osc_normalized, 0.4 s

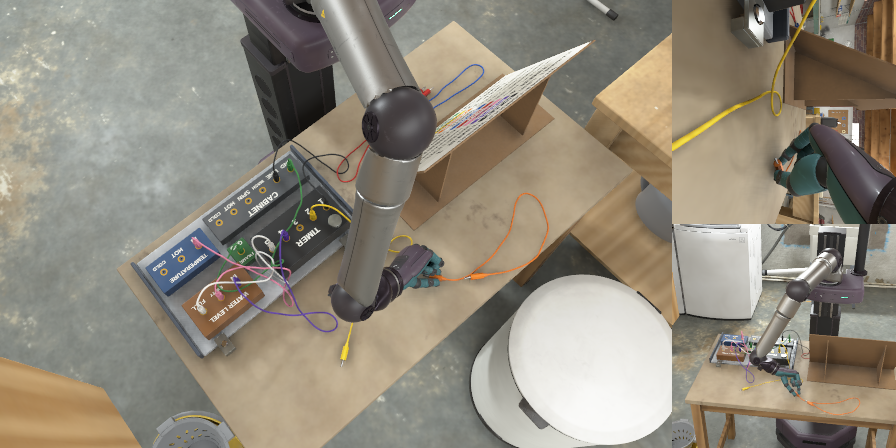R 508 -98 2, 54 46 -71, -60 79 6, 0, tips 14 37 125, 16 59 126, 7 44 67, -10 41 61, -21 40 55. Base. Camera 698 -431 1149, -33 20 -92, 63 78 -5

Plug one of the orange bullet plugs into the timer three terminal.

[0.000, 0.000, 0.000, 0.000, 0.000, 0.000, 0.86, -0.008, -0.073, 0.003, -0.013, 0.069, 0.003, 0.000, 0.000, 0.000, 0.000, 0.000, 0.000, 0.000, 0.000, 0.000, 0.000, 0.000, 0.000]
